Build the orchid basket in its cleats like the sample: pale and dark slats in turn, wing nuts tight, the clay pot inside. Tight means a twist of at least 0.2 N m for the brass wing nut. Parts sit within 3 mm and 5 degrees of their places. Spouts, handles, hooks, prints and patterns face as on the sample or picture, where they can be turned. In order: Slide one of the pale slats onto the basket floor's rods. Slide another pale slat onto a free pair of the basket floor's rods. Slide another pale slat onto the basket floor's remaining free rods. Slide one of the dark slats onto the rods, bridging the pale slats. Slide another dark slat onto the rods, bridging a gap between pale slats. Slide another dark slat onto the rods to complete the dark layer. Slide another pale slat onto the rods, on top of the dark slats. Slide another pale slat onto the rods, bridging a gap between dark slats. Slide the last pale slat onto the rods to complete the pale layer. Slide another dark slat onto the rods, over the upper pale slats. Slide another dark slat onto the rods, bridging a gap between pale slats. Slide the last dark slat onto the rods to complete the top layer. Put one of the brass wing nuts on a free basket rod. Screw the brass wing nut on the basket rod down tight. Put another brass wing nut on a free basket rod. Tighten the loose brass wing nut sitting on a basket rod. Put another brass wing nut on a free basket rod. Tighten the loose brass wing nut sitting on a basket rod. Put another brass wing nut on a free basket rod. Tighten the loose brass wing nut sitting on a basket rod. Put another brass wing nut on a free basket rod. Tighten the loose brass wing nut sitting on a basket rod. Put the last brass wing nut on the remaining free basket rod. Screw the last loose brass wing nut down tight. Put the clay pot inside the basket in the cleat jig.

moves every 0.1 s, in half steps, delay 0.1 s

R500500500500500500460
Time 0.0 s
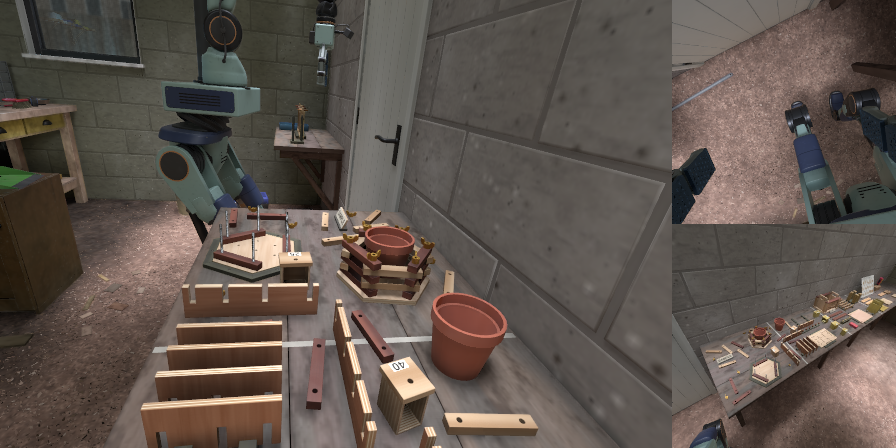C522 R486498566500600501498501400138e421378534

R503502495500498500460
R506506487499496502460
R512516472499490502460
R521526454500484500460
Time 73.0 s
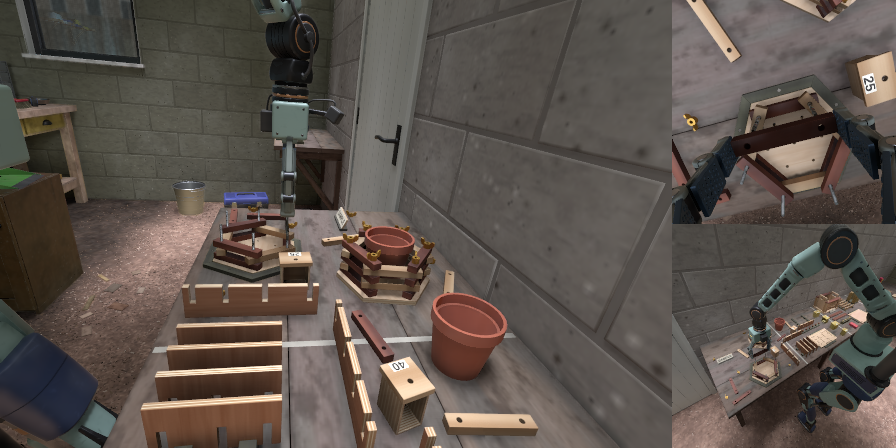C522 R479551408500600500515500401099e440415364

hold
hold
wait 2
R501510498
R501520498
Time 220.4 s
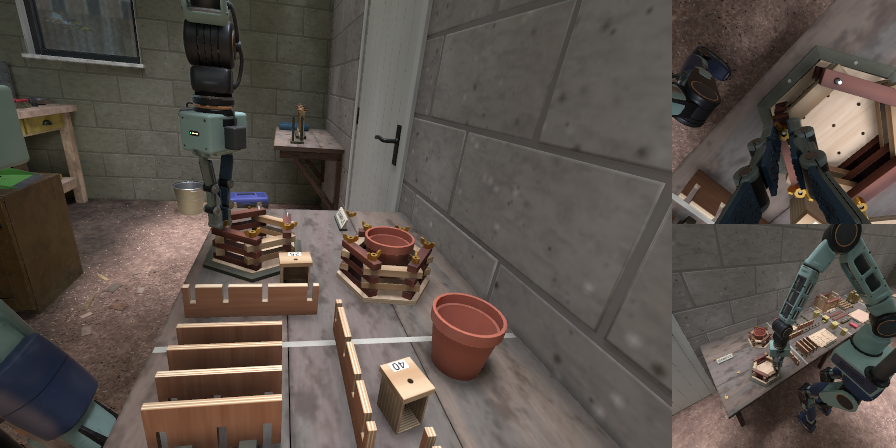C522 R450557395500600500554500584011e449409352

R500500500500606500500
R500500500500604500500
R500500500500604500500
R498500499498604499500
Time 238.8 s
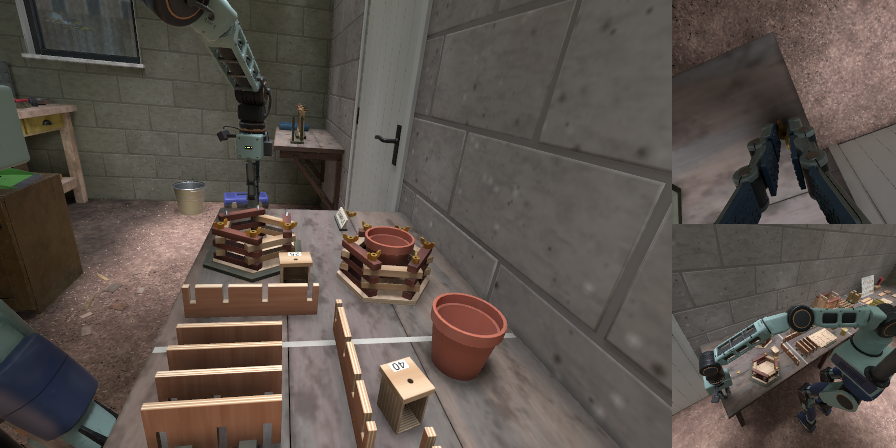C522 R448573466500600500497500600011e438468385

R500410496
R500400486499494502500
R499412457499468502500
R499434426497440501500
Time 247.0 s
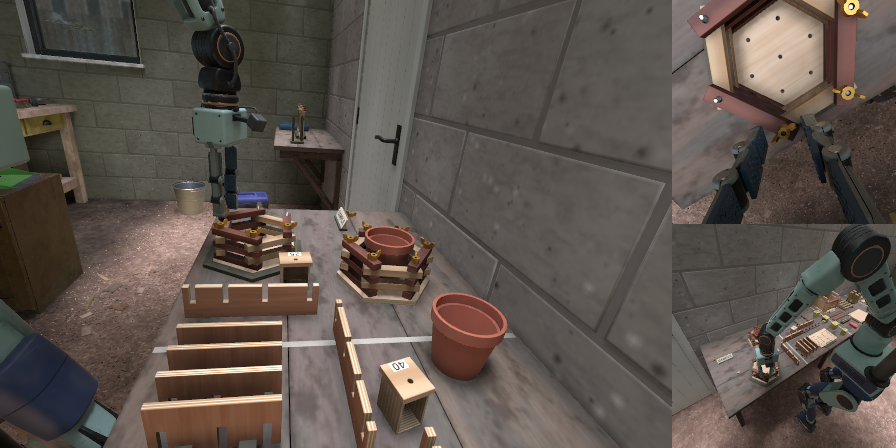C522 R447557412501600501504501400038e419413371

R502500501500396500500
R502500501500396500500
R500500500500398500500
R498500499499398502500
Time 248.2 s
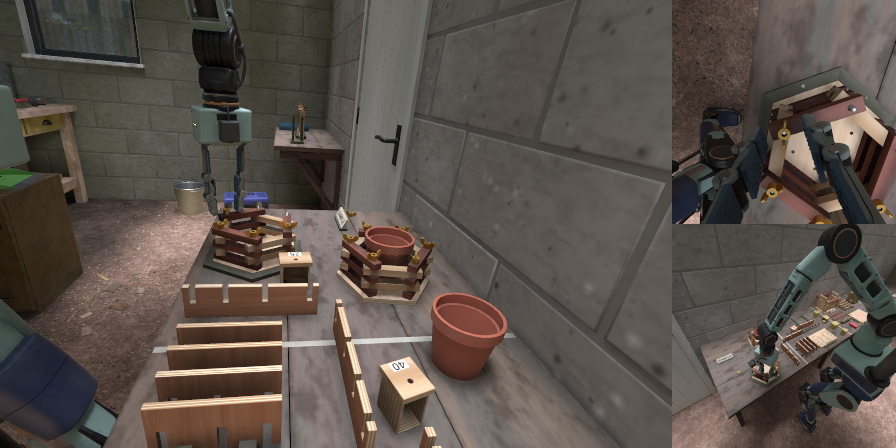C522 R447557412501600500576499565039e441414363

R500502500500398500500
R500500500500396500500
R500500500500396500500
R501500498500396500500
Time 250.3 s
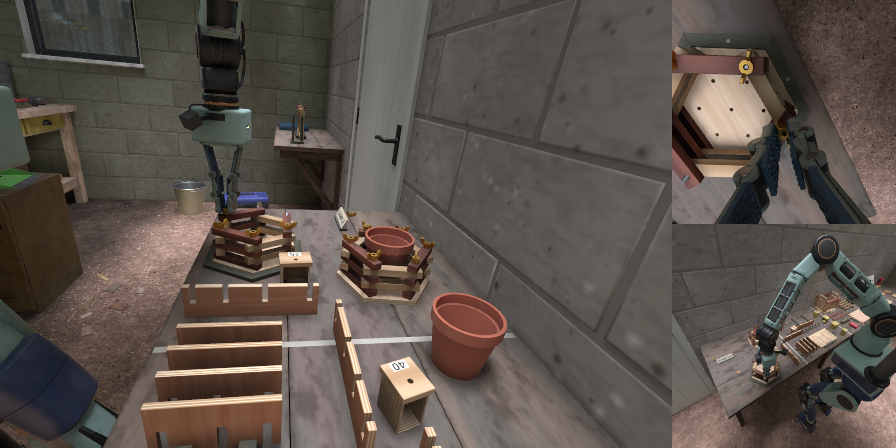C522 R447557412500600500402500518011e464425352

R500500500500594500500
R500500500500604500500
R500500500500606500500
R500500500500606500500
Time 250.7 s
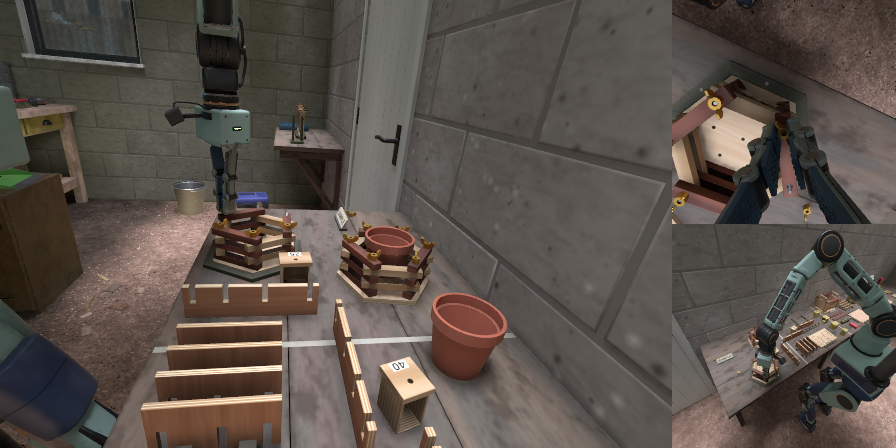C522 R447557412500600500432500573011e460421354

R500500500500606500500
R500500500500604500500
R500500500500604500500
R500500500500606500500
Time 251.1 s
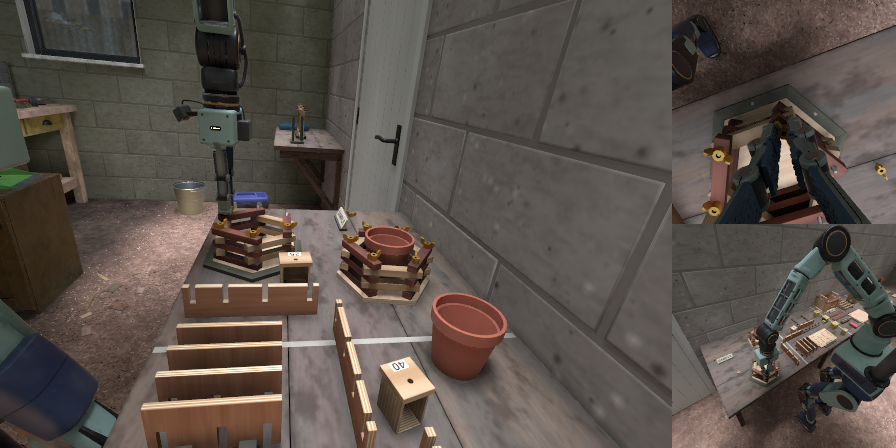C522 R447557412500600500504500600011e452417357

R500500500500606500500
R500500500500606500500
R500500500500604500500
R500500500498606499500
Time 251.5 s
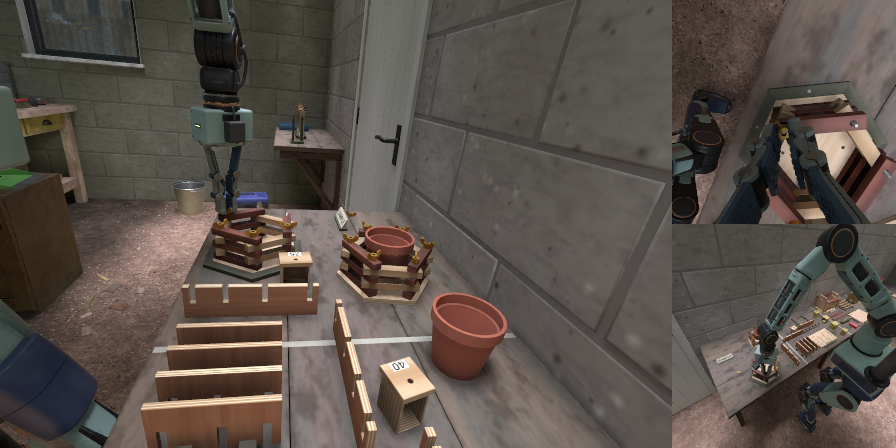C522 R447557412500600501574500567011e445415361

R500500500498604499500
R500500500500604500500
R500500500500606500500
R500500500500604500500
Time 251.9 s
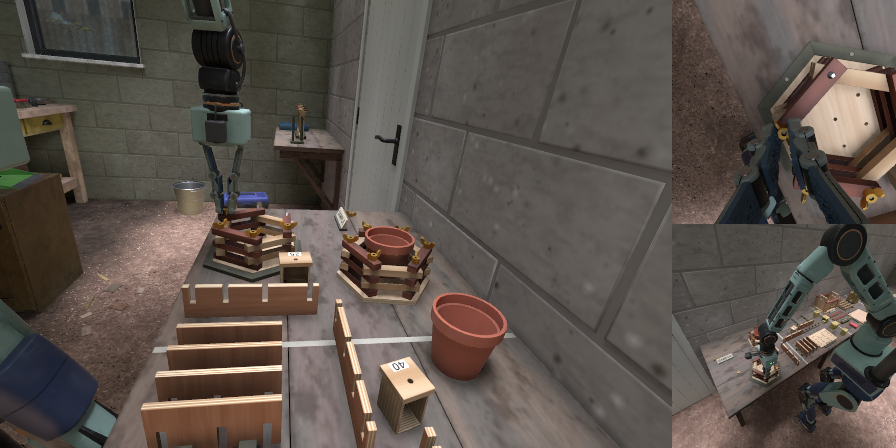C522 R447557412500600501600500495011e437413364

R500500500500604500500
R500500500500606500500
R500500500500606500500e457502520
R500500500500604500500
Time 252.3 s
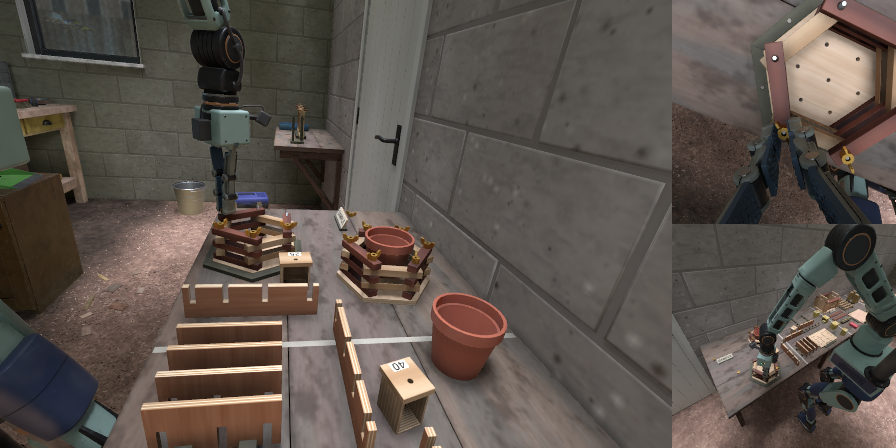C522 R447557412500600501567500425011e429412368

R500500500500604500500
R500500500500604500500
R500500500500604500500
R500500500500604500500
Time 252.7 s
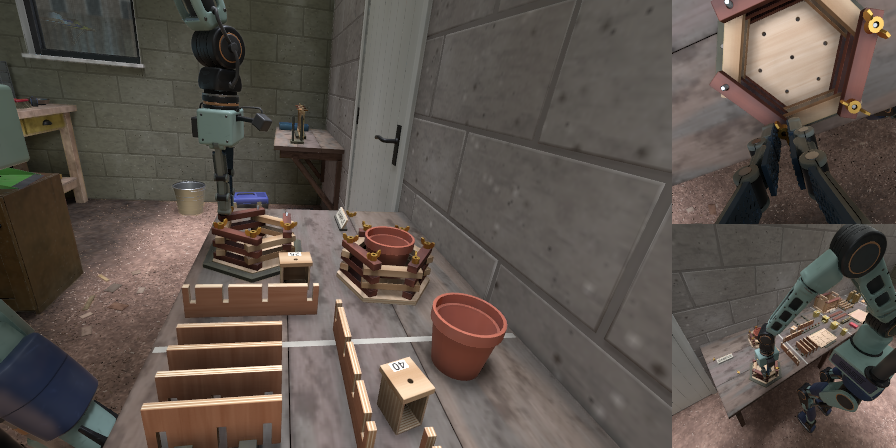C522 R447557412500600501495501400011e420413371

R500500500500606500500
R500500500500604500500
R500500500500604500500
R500500500498604499500
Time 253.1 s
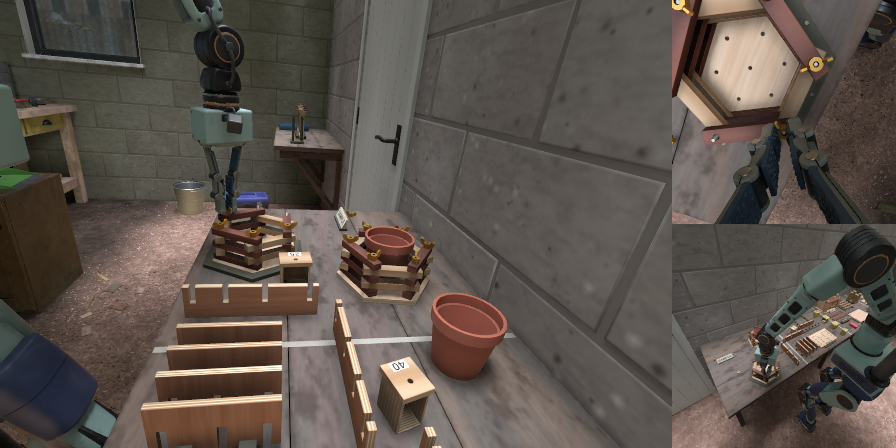C522 R447556413500600501426501433011e412415374

R500500500498600499500
R500500500500574500500
R500500500500542500527
R500500500500498500500
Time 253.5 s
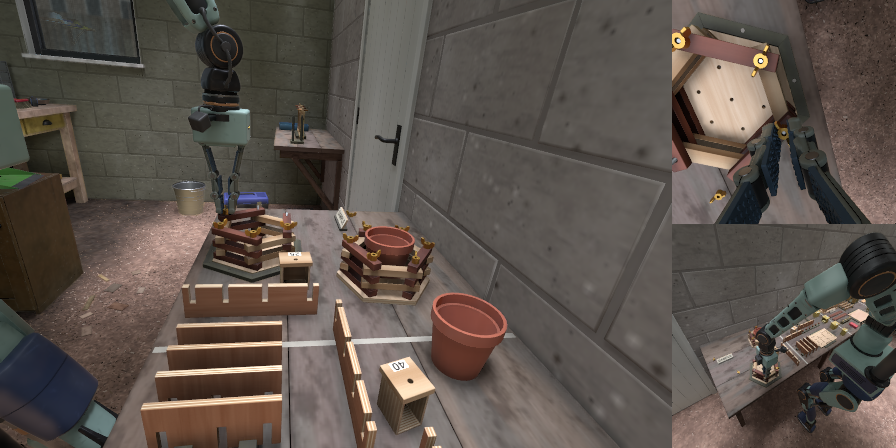C522 R447556413500600501400500492012e405418377

R500500500500460500500
R501500498500426500500
R500500500500406500500
R500500500500396500500
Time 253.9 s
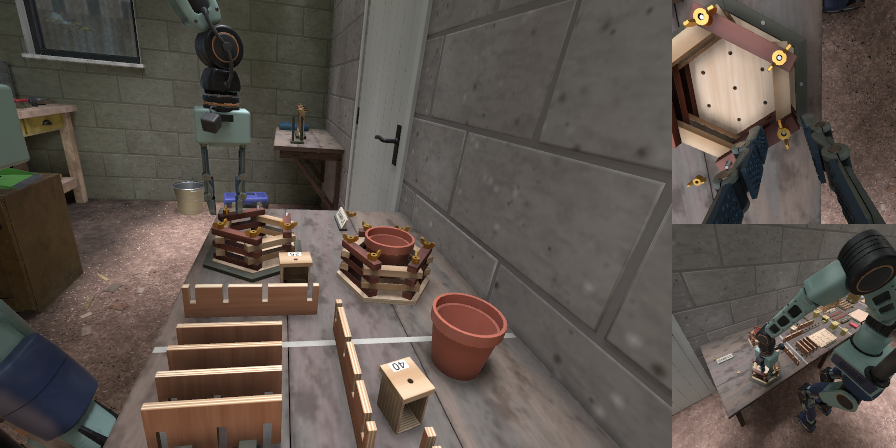C522 R447557413500600501410501456038e408417376

R500500500500394500500
R500500500500396500500
R500498500500398500500
R500498500500396500500
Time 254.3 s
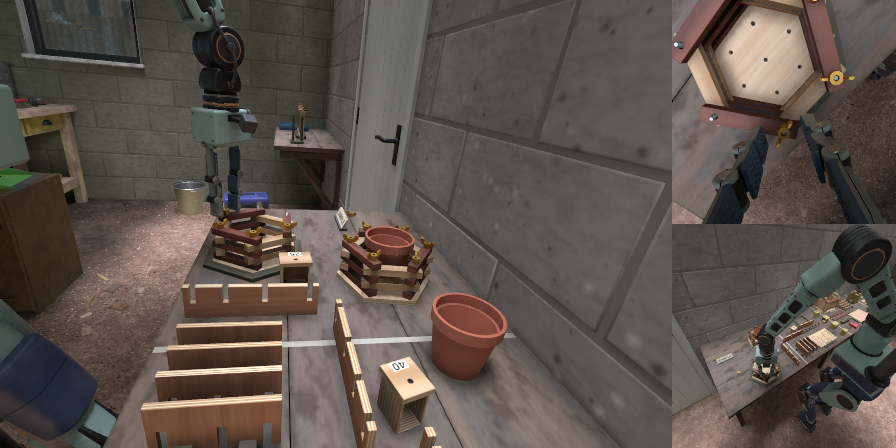C522 R447556413501600501478501403038e418414372

R500500500500398500500
R500500500500396500500
R500500500500396500500
R500500500500396500500
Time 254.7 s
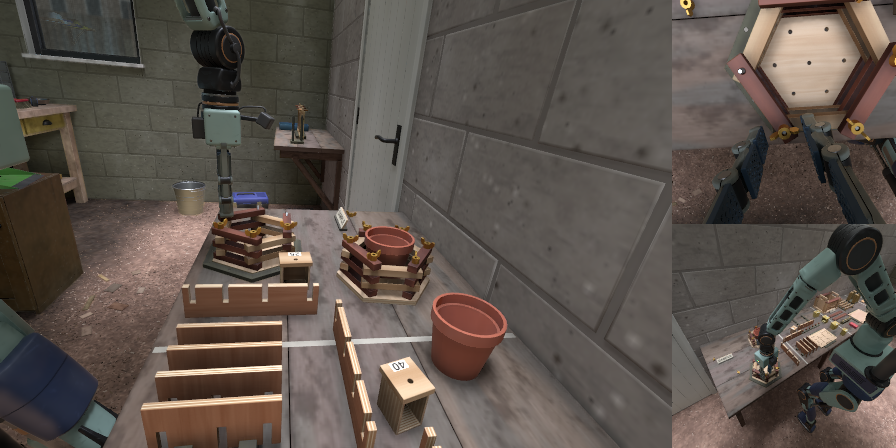C522 R447557412501600501553500415038e426412369

R500500500499398502500
R500500500499398502500e532500487
R501500498500398500500
R498500499500396500500
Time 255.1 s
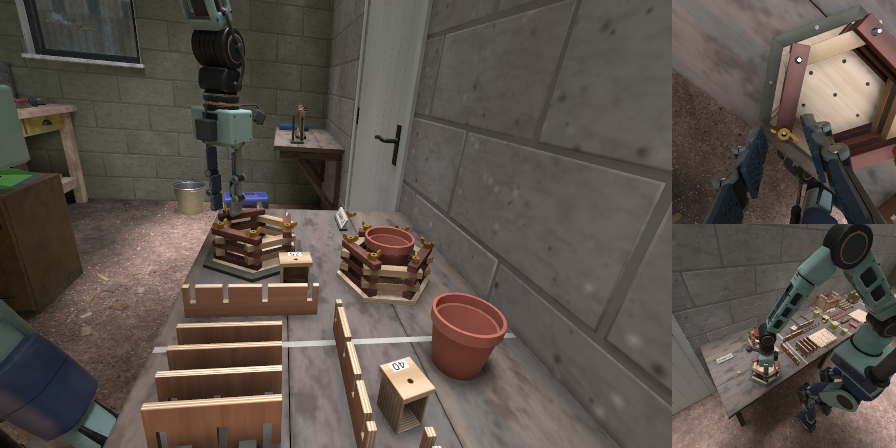C522 R447557412500600500594500466038e431413367

R500500500500396500500
R500500500500398500500
R500500500500396500500
R500500500500396500500
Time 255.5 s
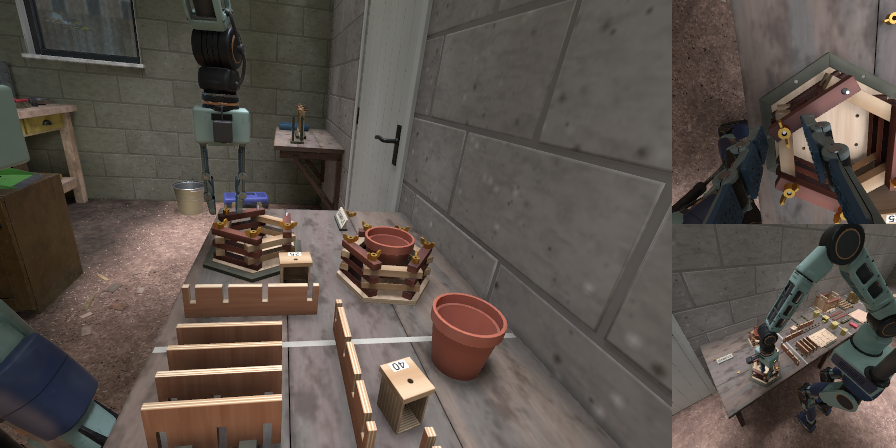C522 R447557412501600500590499543038e439413364

R502500501500398500500
R500500500500398500500
R500500500500398500500
R501500498500396500500
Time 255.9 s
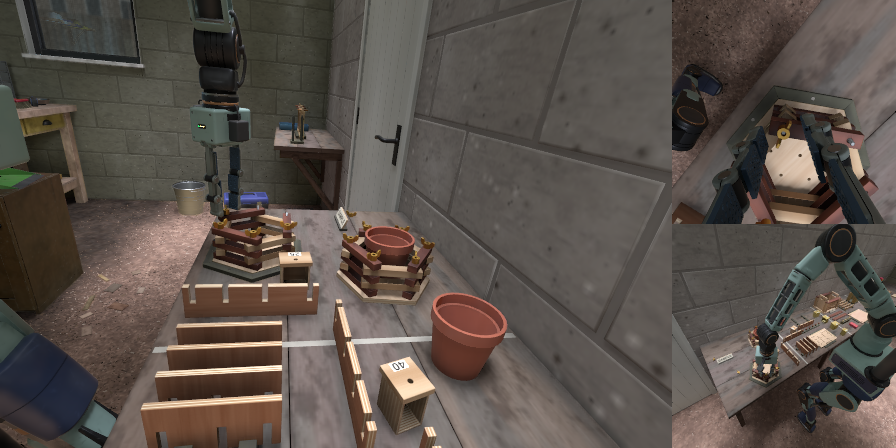C522 R447557412501600500525500597038e449416359

R500502500499396502500
R500502500499396502500
R500500500500396500500
R500500500500396500500
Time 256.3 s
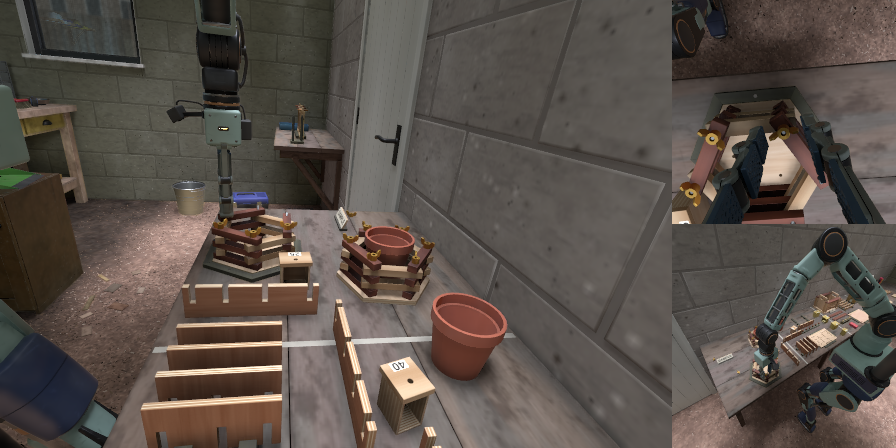C522 R447557412500600500450500586038e457420355

R500500500500396500500
R500500500502396501500
R498500499502402501469
R500500500500428500500
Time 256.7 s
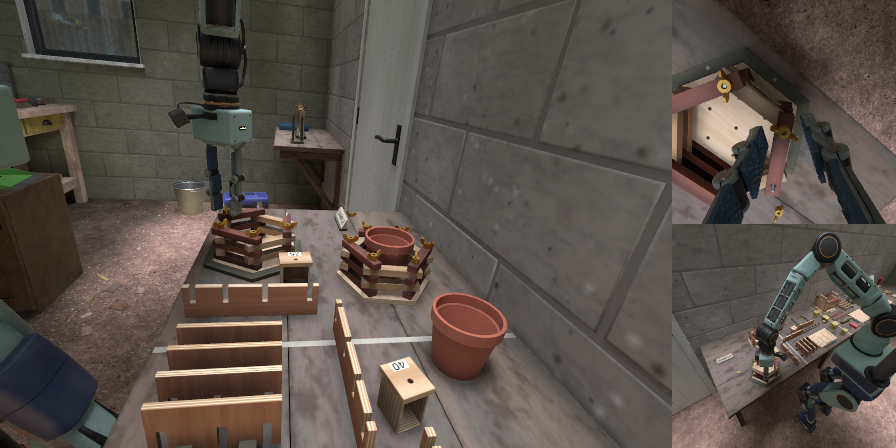C522 R447557412500600500407500536038e463423352

R500500500500456500500
R499500502500478500500
hold
hold
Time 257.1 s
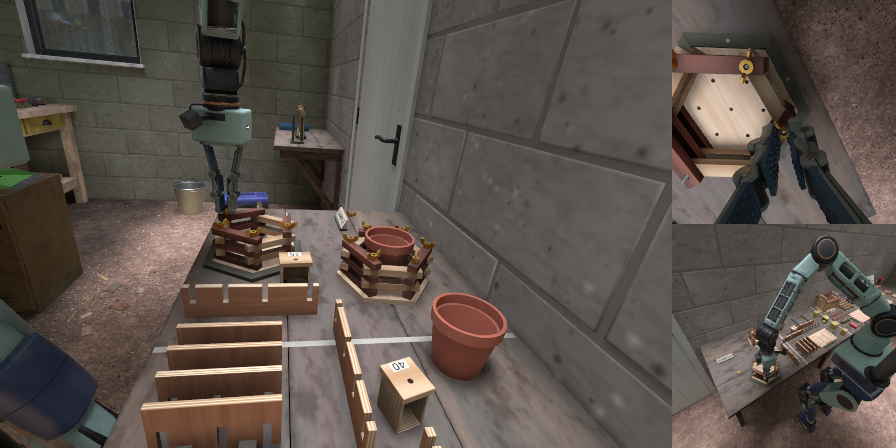C522 R447557412500600500400500506011e466426351

R500500500500524500500
R500500500500550500500
R500500500500576500500
R500500500500598500500
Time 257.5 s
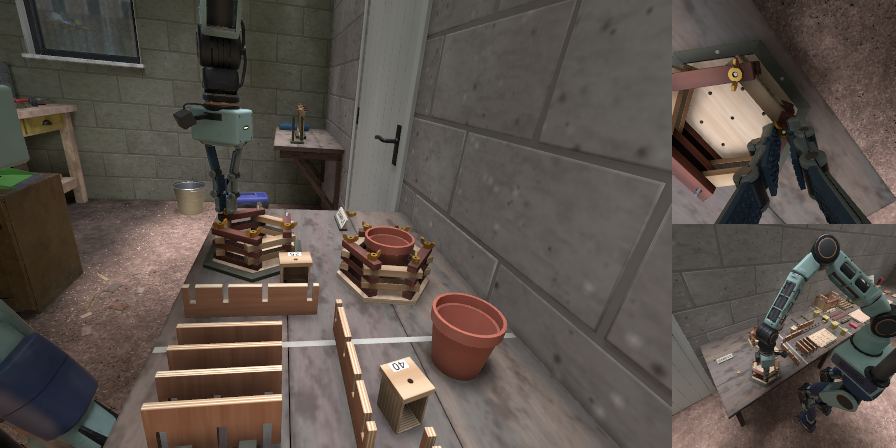C522 R447557412500600500405500531011e464425352

R500500500500606500500
R500500500500606500500
R500500500500610500500
R500500500500606500500
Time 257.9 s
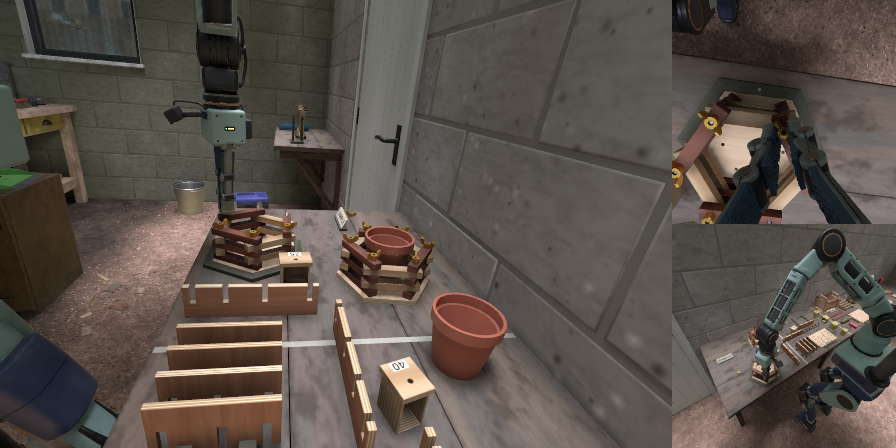C522 R447557412500600500456500590011e458420355

R498500499500606500500
R498500499500606500500
R498500499500606500500e457484520
R500500500500608500500
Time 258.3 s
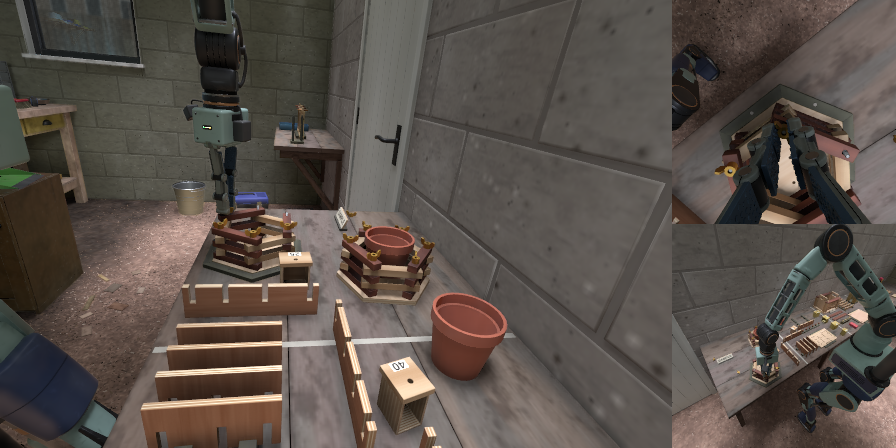C522 R447557412500600500533500594011e450416359

R500500500500610500500
R500500500500608500500
R500500500500606500500
R500500500500606500500
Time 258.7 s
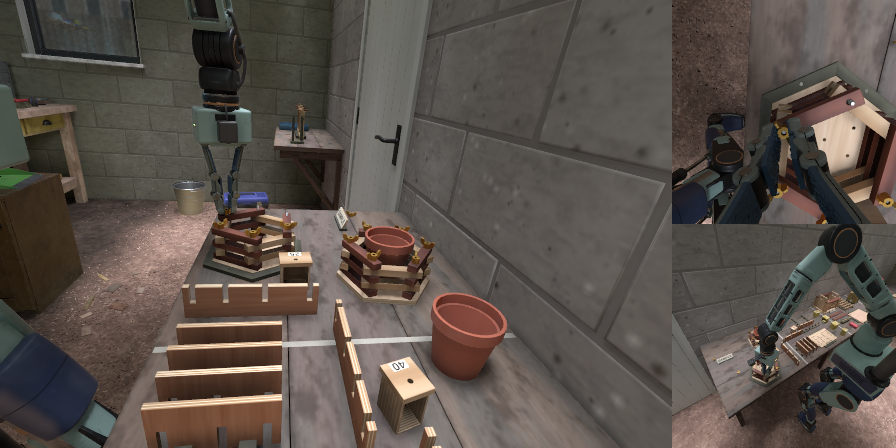C522 R447557412500600501591500541011e441414363

R500500500500608500500
R500500500500608500500
R500500500499608502500
R500500500500606500500
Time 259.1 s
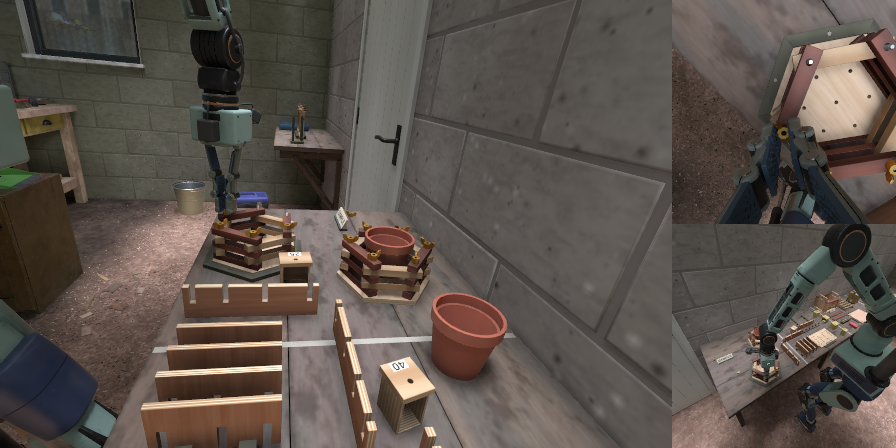C522 R447557412500600501593500462011e433412366

R500500500500606500500
R500500500500608500500
R500500500500608500500
R500500500500606500500
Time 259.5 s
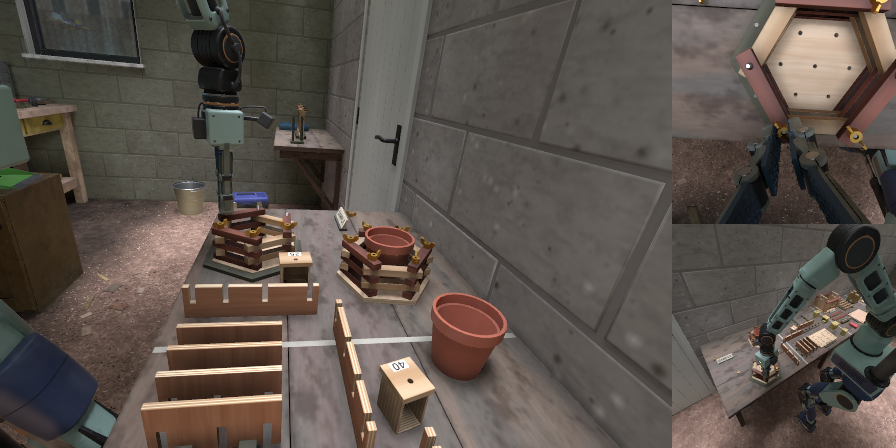C522 R447557412500600501537501407011e425413369

R500500500500606500500
R500502500500606500500
R500502500500608500500
R500502500500606500500
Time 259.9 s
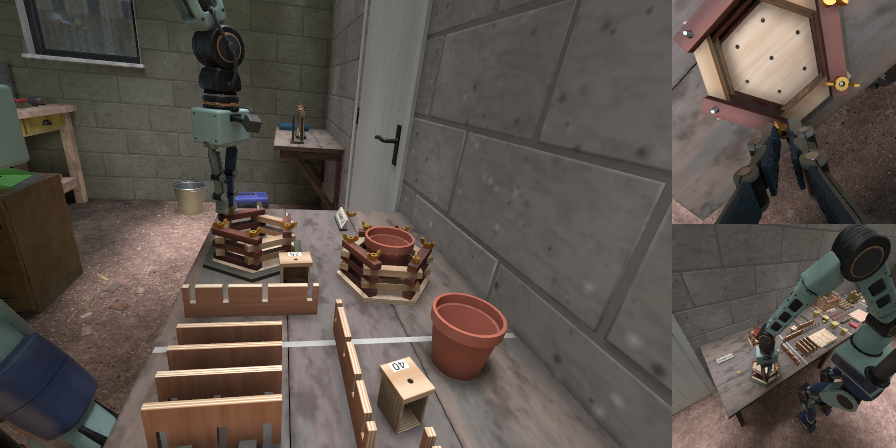C522 R447556413500600501459501409011e417414372

R500502500500608500500
R500502500500606500500
R500502500500606500500
R500502500500608500500
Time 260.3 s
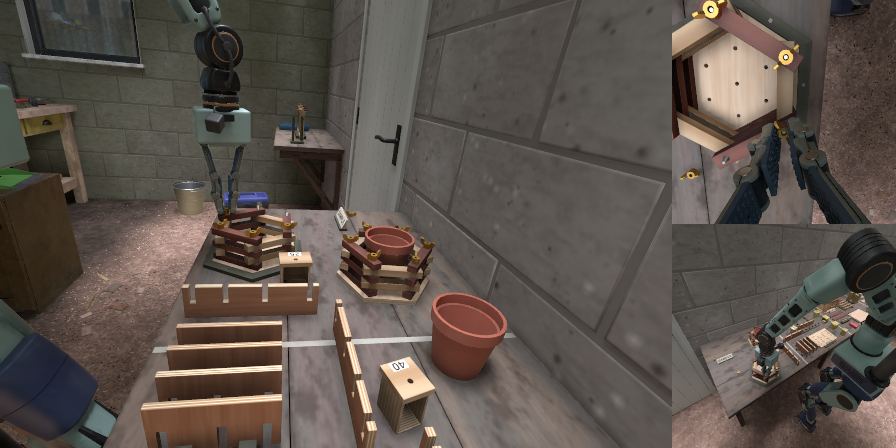C522 R447556413500600501406501466011e409416375

R501502498500608500500
R501502498499606502500e456524515
R501502498499608502500
R500502500498602499500
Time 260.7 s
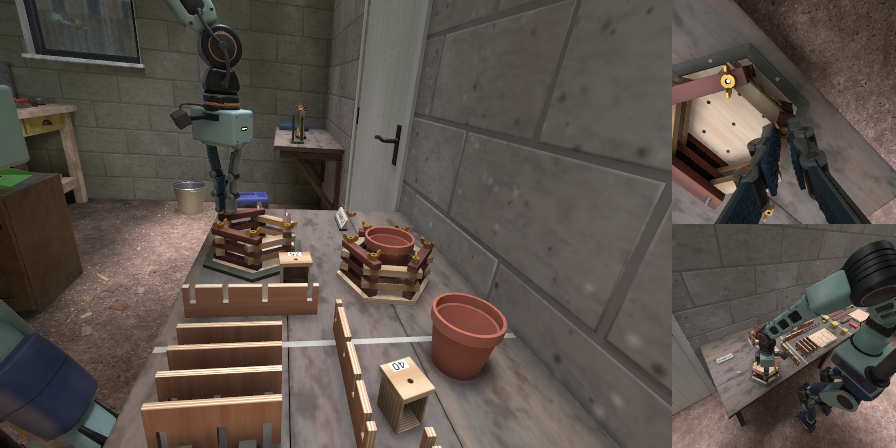C522 R447556413500600502410499544011e400420378

R500502500498578499500
R498502499500548500500
R500500500500498500500
hold
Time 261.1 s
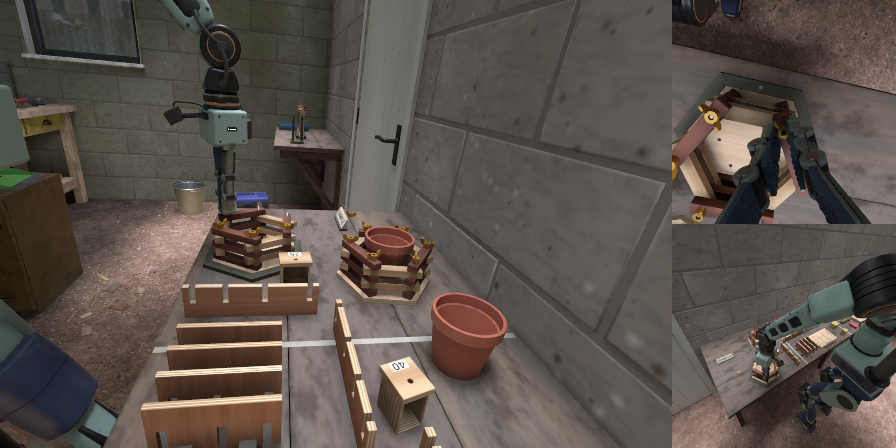C522 R447556413501600501440499580011e394424380

hold
hold
hold
R500500500500498500519
hold
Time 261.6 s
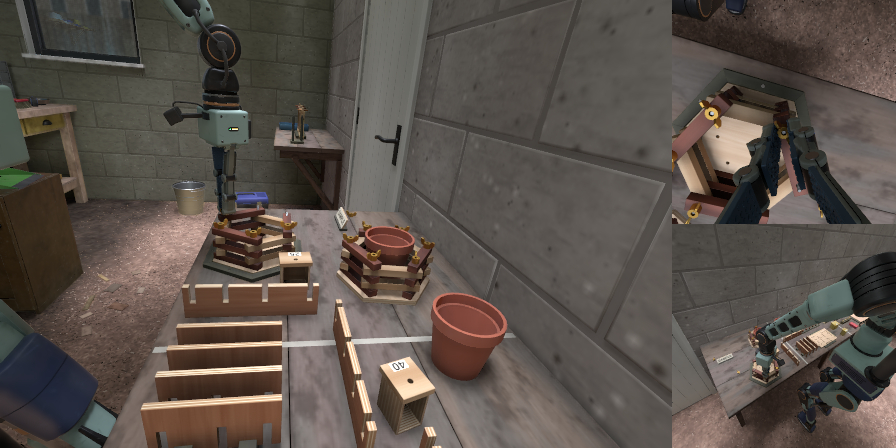C522 R447556413501600501435499576011e395423380

hold
hold
hold
hold
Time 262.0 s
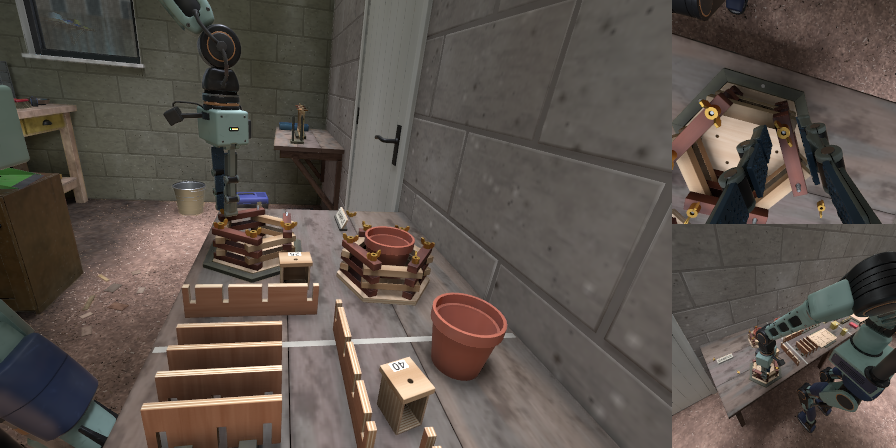C522 R447556413501600501434499575030e395423380

R500490500
R502478501500498500500
R508462510500484500500
R517454518500466500500
R529460530500442500500
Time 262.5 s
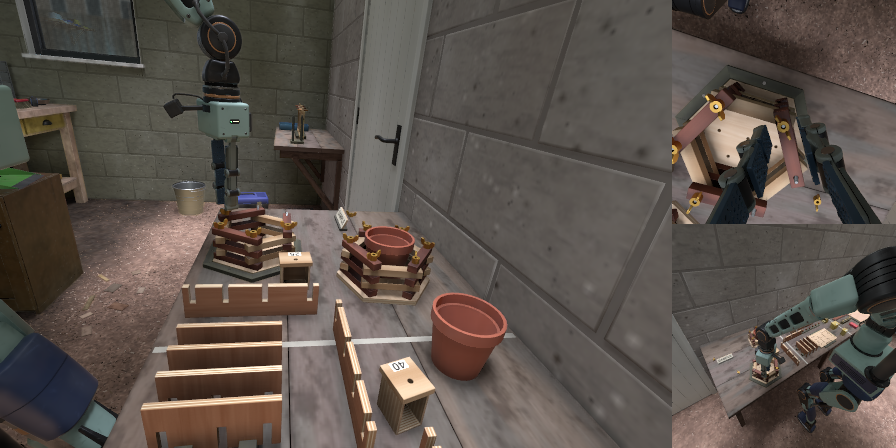C522 R448550414501600502428499569030e396419377

R535476535500424500500
R536488537500416500500
R535492535500414500500e542508505
R533496534500412500500
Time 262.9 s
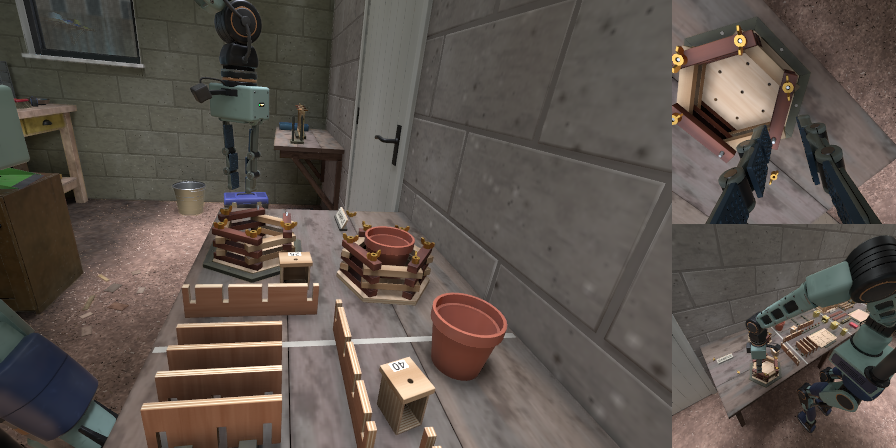C522 R454546421500600501404500528030e403419377

R531498533500412500500
R532500532500412500500
R530500531503414499500
R530502531503414499500
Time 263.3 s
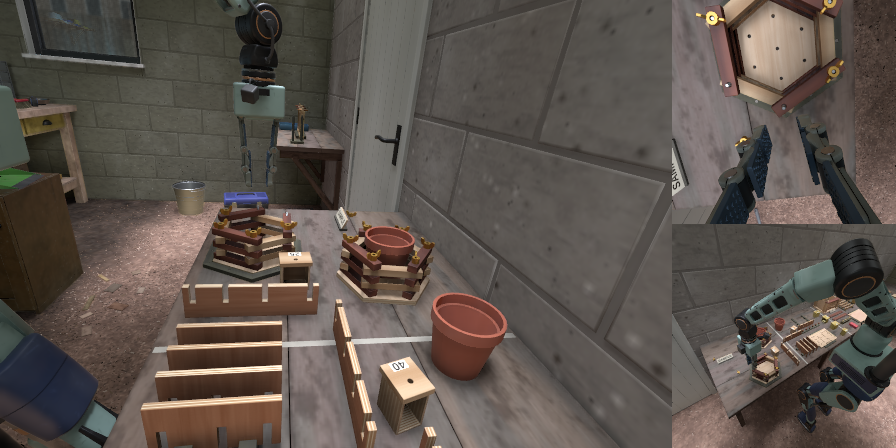C522 R461545428500600500407500462030e412421378

R532502532500412500500
R529506532500412500500
R528510531502414501500
R529512530502414501500
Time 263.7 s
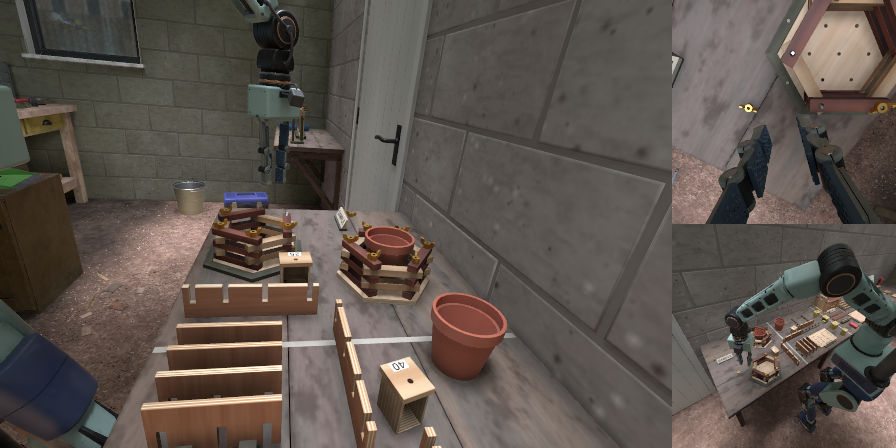C522 R468546435500600501457501410030e425426379

R530518528500416500500e536534506
R529534532501418498500
R528552531503430499500
R521566520502456501500
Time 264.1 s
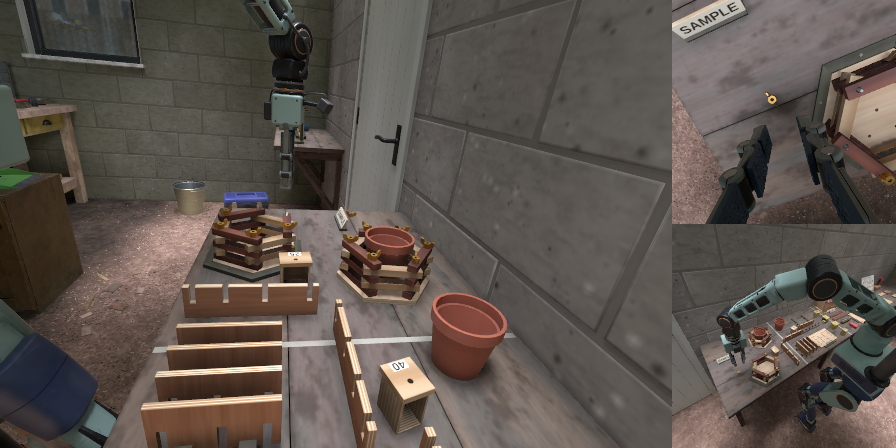C522 R474550441500600500510500401030e431433380

R509568508
R501552503
R499532502
R500514500
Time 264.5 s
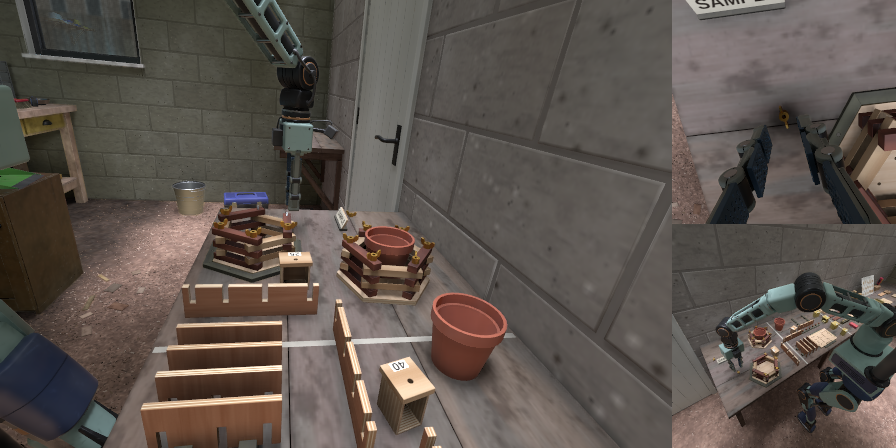C522 R477564444500600500530500404030e437445382

R500504500501500498500
hold
hold
R500510500
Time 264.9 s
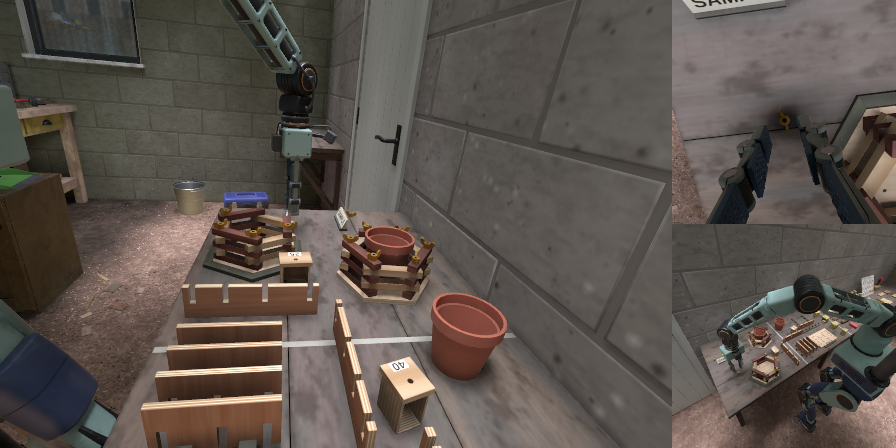C522 R477565444500600501530501404030e436446383

R500522500
R500532500
R500536500
R500530500
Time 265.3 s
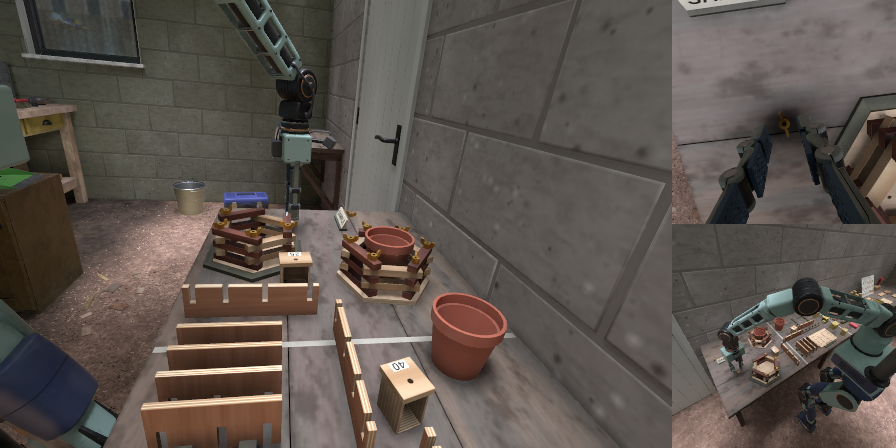C522 R477569444500600501530501404030e437449383

R500524500
R502514501
R500510500
hold
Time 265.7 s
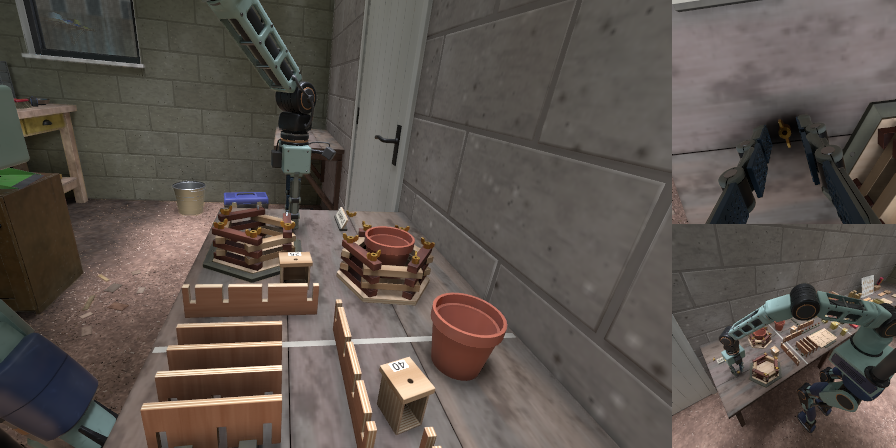C522 R477575444500600501529501404030e438453384

hold
hold
R500500500500500500477
hold
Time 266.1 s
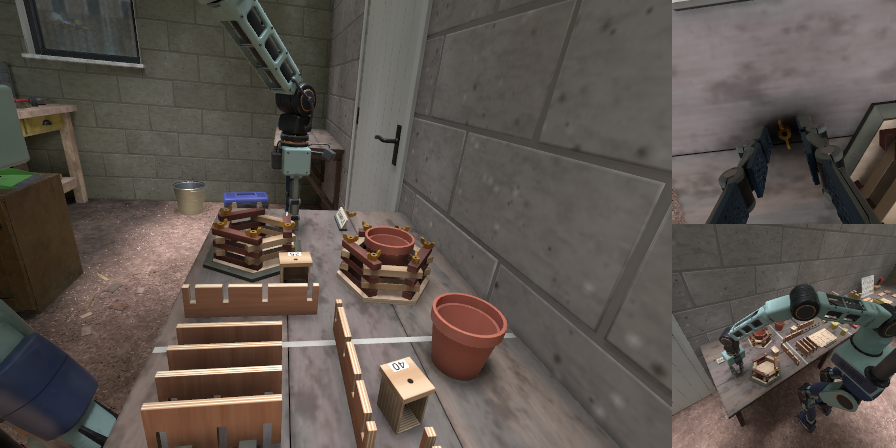C522 R477575444500600501529501404030e438453384

hold
hold
hold
hold
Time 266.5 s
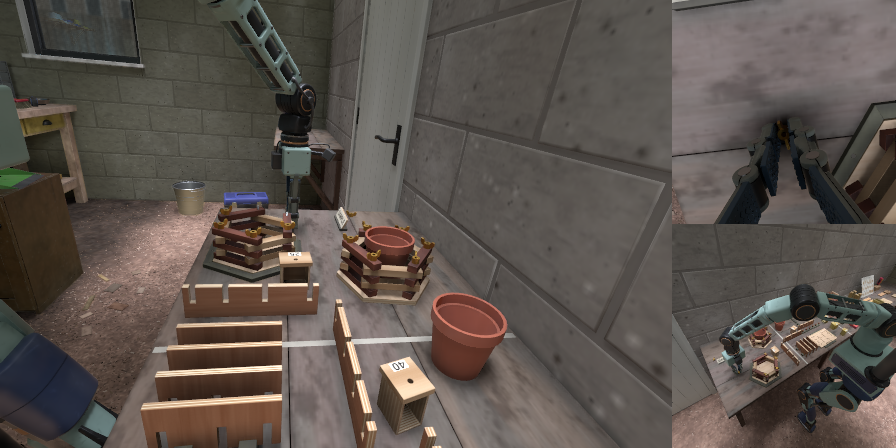C522 R477575444500600501529501404012e438453384

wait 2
R500488500
R500472500
R500448500
R500428500
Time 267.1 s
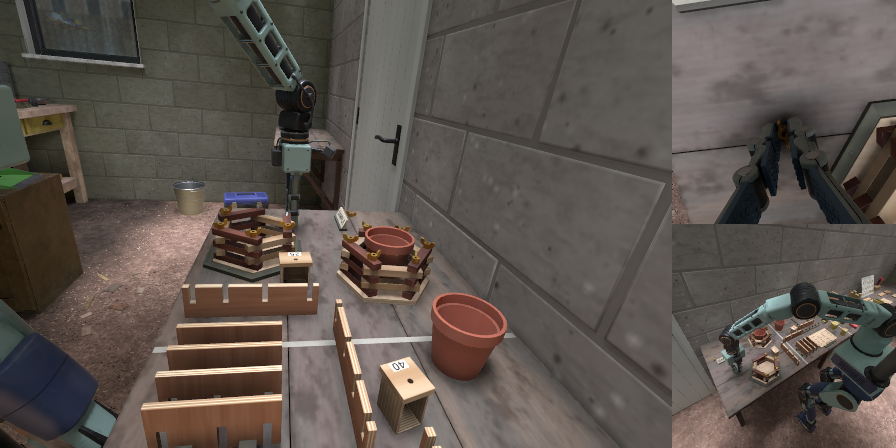C522 R477573444500600501529501404011e437451384

R498410496500492500500
R496406495498480499500
R494424491497450501500
R490454489497422501500
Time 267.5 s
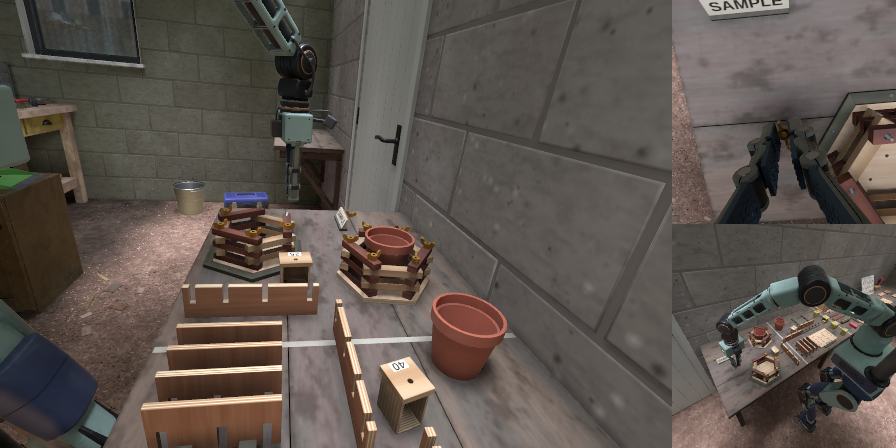C522 R476555443501600502536501407011e435437380

R491476488499410502500
R490482486499410502500e511476483
R490488486500410500500
R488490488500408500500
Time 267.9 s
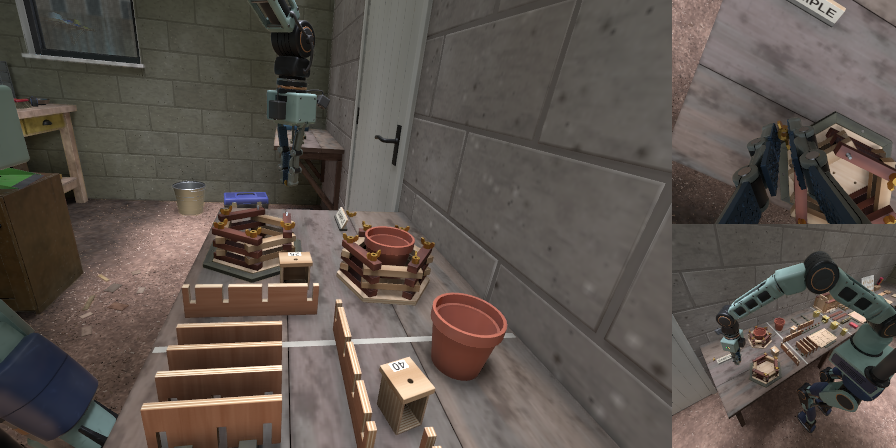C522 R474547441500600501584500445011e437430376

R488492485500408500500
R489492484500408500500
R487494483500408500500
R488496485500408500500
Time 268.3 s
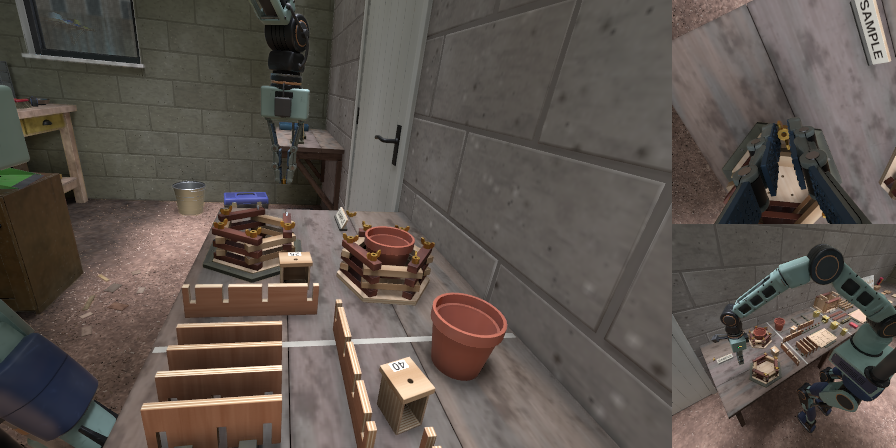C522 R472545437500600501599500510011e441425371

R486498484499408502500
R486500484497408501500
R486500484500410500500
R486500484500408500500
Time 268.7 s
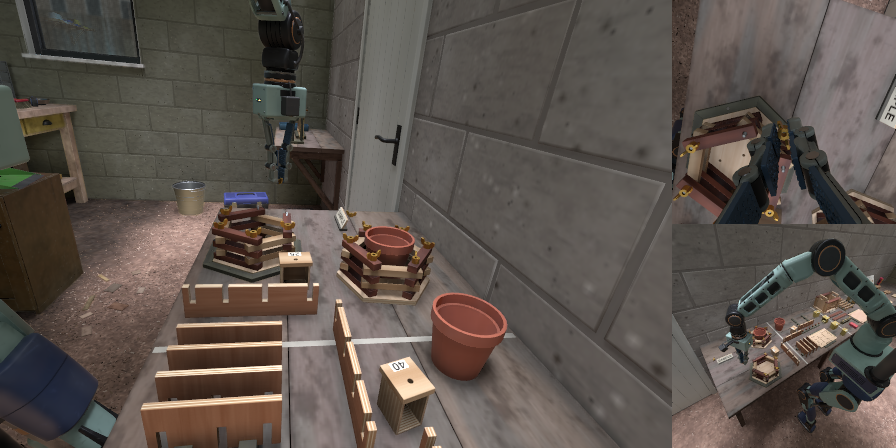C522 R469545434500600500570500571011e446423367

R489498484500408500500
R487500483500408500500
R487502483500410500500e516492482
R486502484500410500500
